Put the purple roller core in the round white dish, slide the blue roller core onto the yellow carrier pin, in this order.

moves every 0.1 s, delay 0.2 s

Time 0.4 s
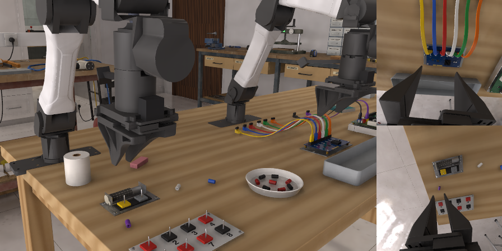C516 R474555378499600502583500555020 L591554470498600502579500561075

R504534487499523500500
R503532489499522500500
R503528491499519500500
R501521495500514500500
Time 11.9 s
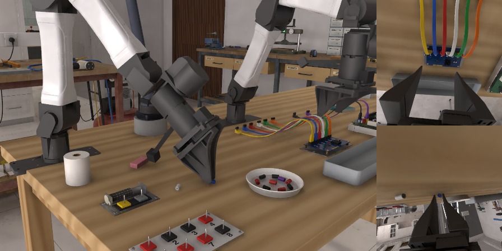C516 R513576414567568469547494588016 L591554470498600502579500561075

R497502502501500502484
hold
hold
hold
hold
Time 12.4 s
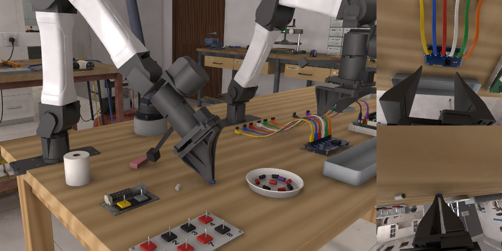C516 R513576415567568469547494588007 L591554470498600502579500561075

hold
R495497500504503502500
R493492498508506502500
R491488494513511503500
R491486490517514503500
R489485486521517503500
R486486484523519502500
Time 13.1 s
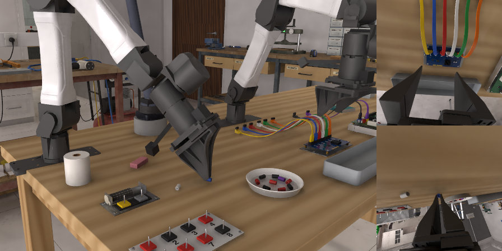C516 R510574413561574472555486582007 L591554470498600502579500561075

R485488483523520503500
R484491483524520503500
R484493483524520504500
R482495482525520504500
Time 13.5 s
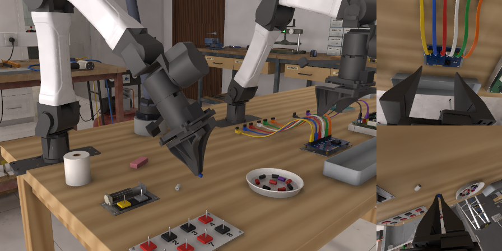C516 R505569407552583481574467559007 L591554470498600502579500561075

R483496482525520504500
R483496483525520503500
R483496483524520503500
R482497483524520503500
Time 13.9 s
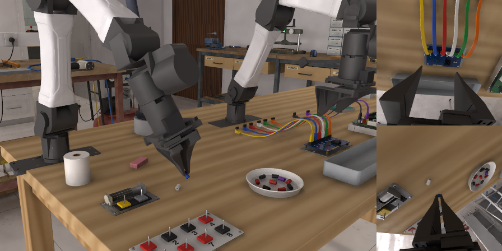C516 R498567400545589496587458526007 L591554470498600502579500561075

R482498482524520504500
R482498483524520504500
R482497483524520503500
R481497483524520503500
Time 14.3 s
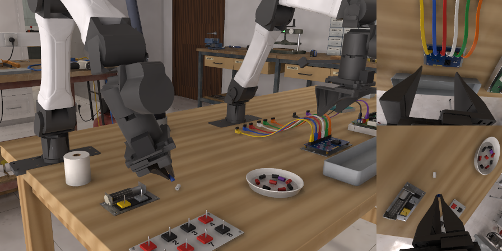C516 R492566394541590513591460489007 L591554470498600502579500561075

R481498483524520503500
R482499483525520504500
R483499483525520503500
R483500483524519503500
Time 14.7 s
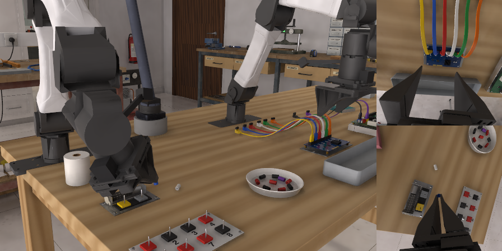C516 R484566388543585530585473455007 L591554470498600502579500561075

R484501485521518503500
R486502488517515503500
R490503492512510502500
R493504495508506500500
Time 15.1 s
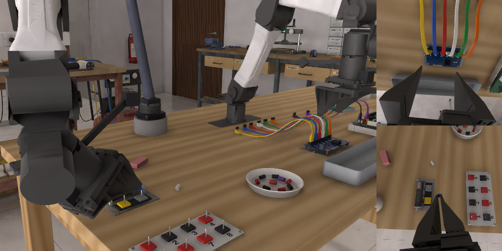C516 R478566382548577543572494431007 L591554470498600502579500561075

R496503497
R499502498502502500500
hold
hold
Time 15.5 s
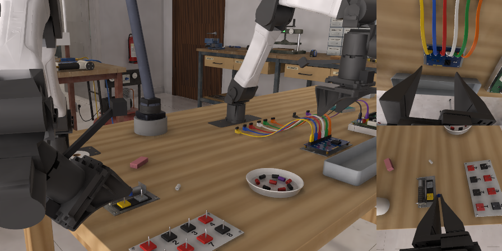C516 R476567380550573546567501426007 L591554470498600502579500561075

hold
R500500499
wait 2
R498501505500501502500
R495501512500501504500
R492502516500501505500
R492501515499500505500
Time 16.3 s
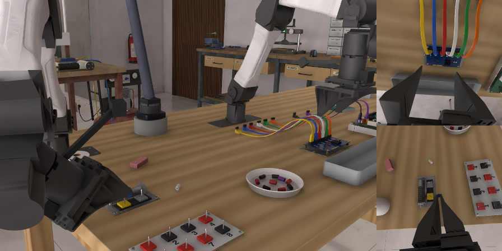C516 R475567382549574546567502426007 L591554470498600502579500561075

R495502510
R497502507
hold
hold
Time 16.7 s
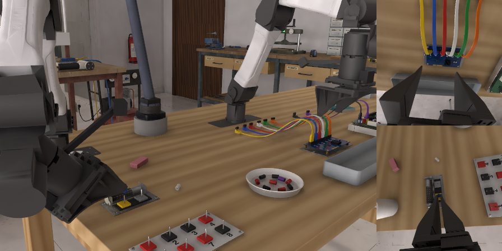C516 R473568386545576546566505425007 L591554470498600502579500561075

hold
R500500500
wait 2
R500502500
R500505499
R501506501
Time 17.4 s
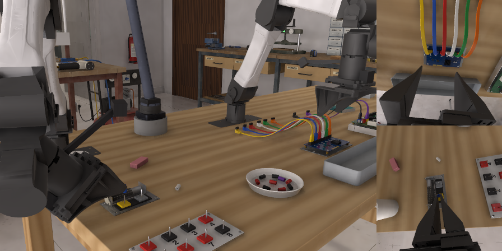C516 R472569387545576546566505425007 L591554470498600502579500561075

R501506503
R499505503
R497504501500500501500
R497504500
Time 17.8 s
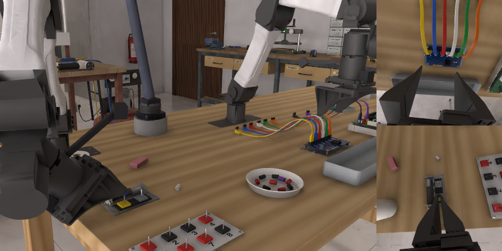C516 R472570387546577545566505425007 L591554470498600502579500561075

R498504499
R500504498
R502505498
R501505499
R500506501
R498507502
R496508502
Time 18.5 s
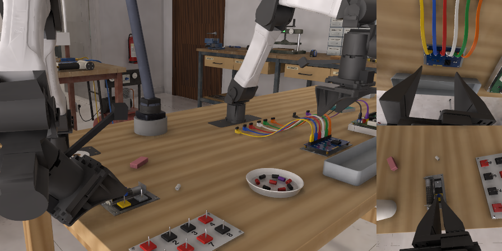C516 R473570387546576545566505425007 L591554470498600502579500561075

R496509501
R497510500
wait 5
R498504500
R498500500
R497501501
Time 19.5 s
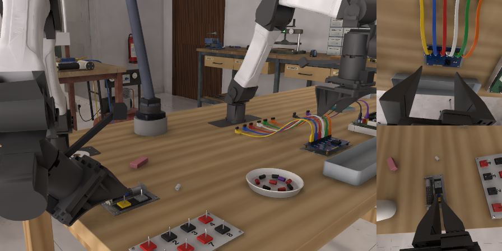C516 R473570387547576545566504425007 L591554470498600502579500561075

R498503501
R496504501
R494504501
R495504500
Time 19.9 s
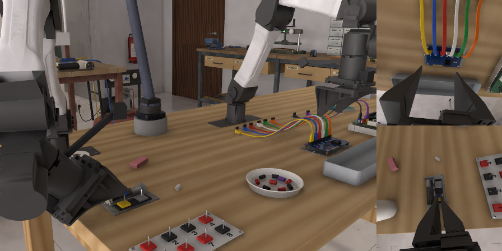C516 R472570387546576545566505425007 L591554470498600502579500561075

R495504499
R498504498
R500504498
R500504499
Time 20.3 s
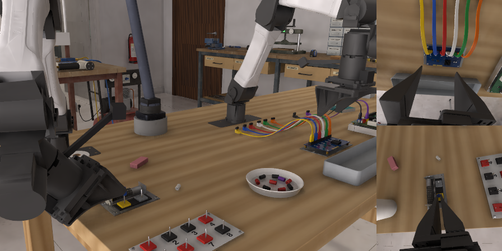C516 R472570387546576545566504425007 L591554470498600502579500561075

R499504502
R497505502
R496506502
R497507501
R498506500
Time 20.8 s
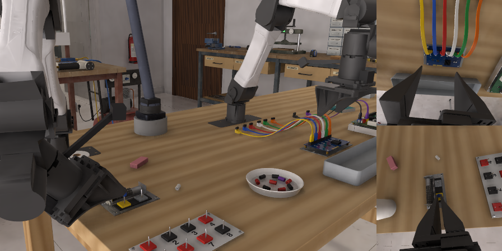C516 R472571387546577545566504425007 L591554470498600502579500561075

hold
hold
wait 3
R499508500501499498500
R499509500502499496500
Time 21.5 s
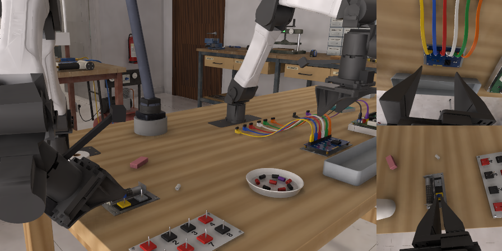C516 R472571387546577545566504425007 L591554470498600502579500561075

R500510500503499500500
R500511500502498507500
R499512500496499508500
R498513500491499507500
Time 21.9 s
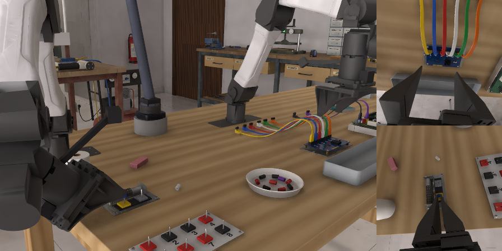C516 R472571387547574548566506425007 L591554470498600502579500561075

R498513499494499503500
R498513499499498501500
R498513499501498501500
hold
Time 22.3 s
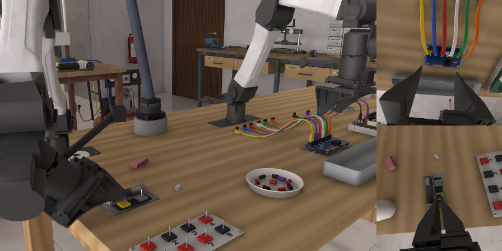C516 R472571387547576545565504424007 L591554470498600502579500561075

hold
R498513499499498499500
R498513499500498497500
R499513500501498501500
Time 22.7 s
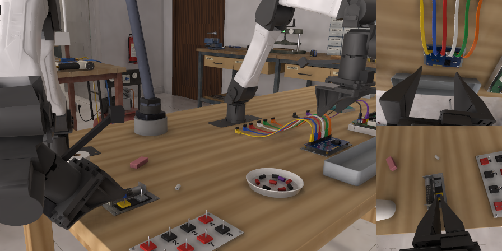C516 R472571387548575546565504424007 L591554470498600502579500561075

R499513499501498507500
R498513499496498509500
R498513499491498508500
R498513500493498504500
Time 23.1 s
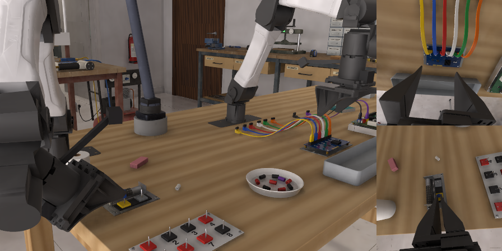C516 R472571387547575547565507425007 L591554470498600502579500561075

R498513499498498501500
R498512499500498501500
R498512499500498502500
hold
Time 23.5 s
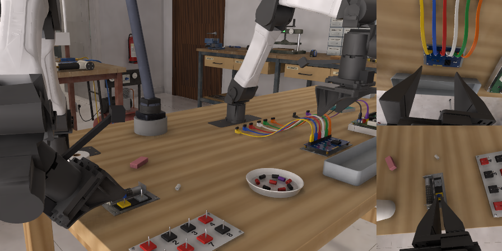C516 R472571387547576545565504424007 L591554470498600502579500561075

hold
R498512499499498499500
R498512499500498497500
R499512500502498501500
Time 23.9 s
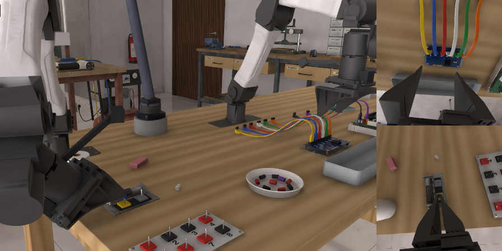C516 R472571387548575546565504424007 L591554470498600502579500561075

R499513500501498507500
R499513499496498509500
R499512500491499508500
R499512499493498504500
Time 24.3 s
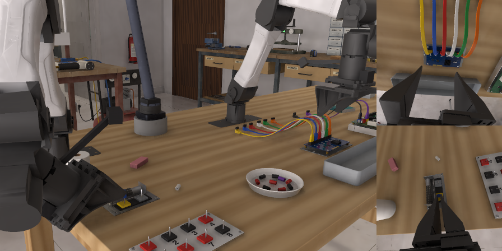C516 R472571387547575547565507425007 L591554470498600502579500561075

R498512499499498500500
hold
hold
R499510499497498505500
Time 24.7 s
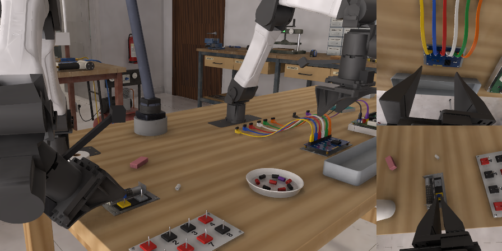C516 R472571387547575545565505424007 L591554470498600502579500561075

R500508500495498507500
R500508500493498508500
R500508500493498508500
R500507500494499506500
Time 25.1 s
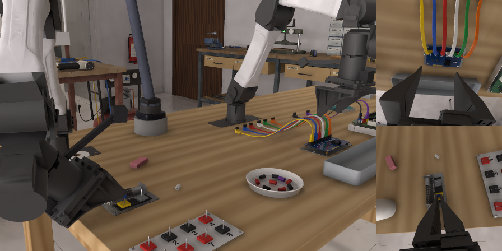C516 R472571387543579543566505425007 L591554470498600502579500561075

R500506500496499504500
hold
R500502500
R500501500500500500500
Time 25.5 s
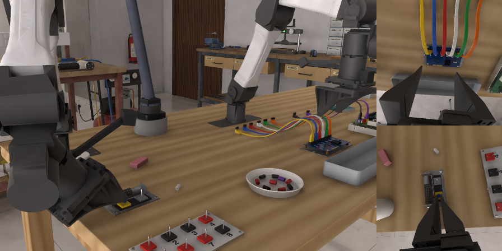C516 R472573387538583540566505425007 L591554470498600502579500561075

hold
hold
R500502500
R500504500
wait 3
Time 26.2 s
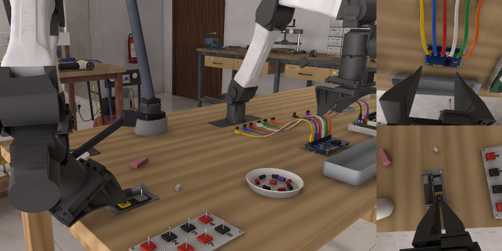C516 R472574387538583540566505425007 L591554470498600502579500561075

R500502499500500500510
R500501499500500500506
R500501500
R500500500
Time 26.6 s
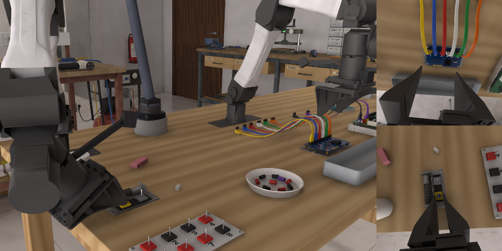C516 R472574387539583540566505425013 L591554470498600502579500561075

R500494500
R499488500499500501500
R498480498495500504500
R496476495491500506540
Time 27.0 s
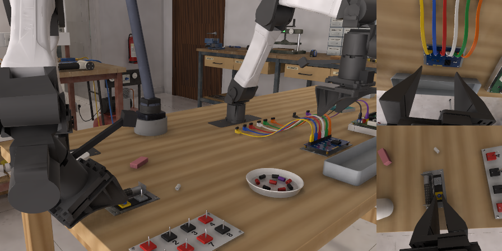C516 R472573387538583540566506425013 L591554470498600502579500561075

R495475493489499507540
R493477493489499507532
R492481493490499507500
R492486495492499506500
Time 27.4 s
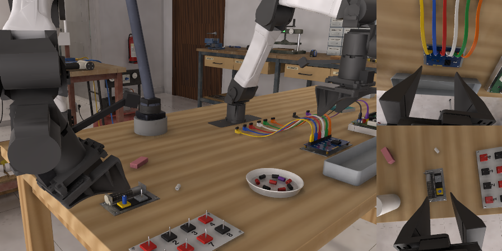C516 R470564385531591529566502425060 L591554470498600502579500561075

R495491497
hold
hold
hold
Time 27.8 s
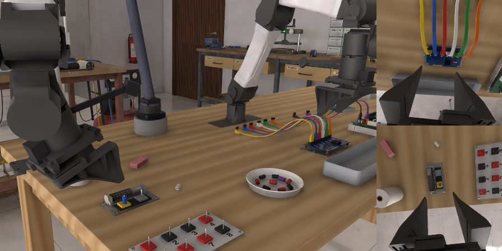C516 R468561384526594524567501426060 L591554470498600502579500561075

hold
hold
hold
hold
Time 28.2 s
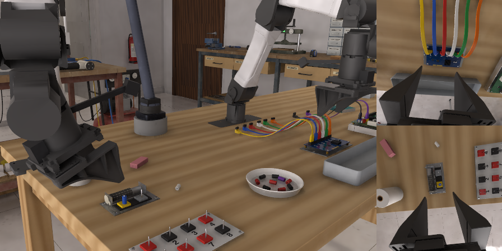C516 R468561384526594524567501426060 L591554470498600502579500561075

hold
hold
hold
hold
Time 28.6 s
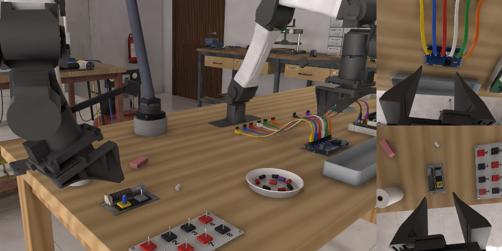C516 R468561384526594524567501426060 L591554470498600502579500561075

done
